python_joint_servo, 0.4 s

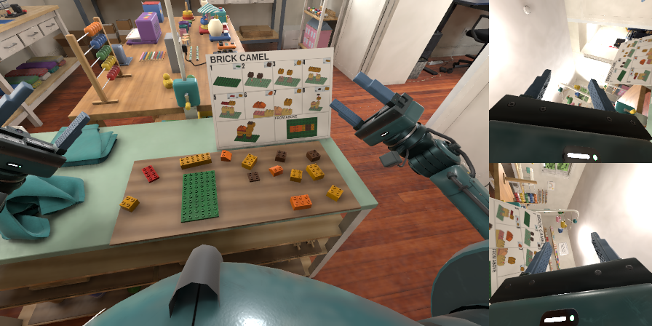R joints -10 51 12 114 -16 32 -27, 463 -291 1001, 66 65 38, -47 -4 88, 76. L joints 3 37 8 112 -30 45 1, 453 240 1028, 44 -74 51, 34 -39 -86, 72. Torso joints 277. Base. Camera 109 -14 1206, 68 -12 -72, -17 -99 0
right.servo_j([-0.176, 0.895, 0.206, 1.997, -0.280, 0.560, -0.467])
right.gripper.move(0.076)
left.servo_j([0.058, 0.653, 0.137, 1.951, -0.526, 0.789, 0.015])
left.gripper.move(0.072)
torso.move(0.277)
base.move(0.000, 0.000, 0.000)

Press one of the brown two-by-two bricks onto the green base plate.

right.servo_j([-0.190, 0.947, 0.096, 2.068, -0.092, 0.135, -0.175])
right.gripper.move(0.066)
left.servo_j([0.007, 0.837, -0.052, 2.045, -0.462, 0.284, 0.403])
left.gripper.move(0.061)
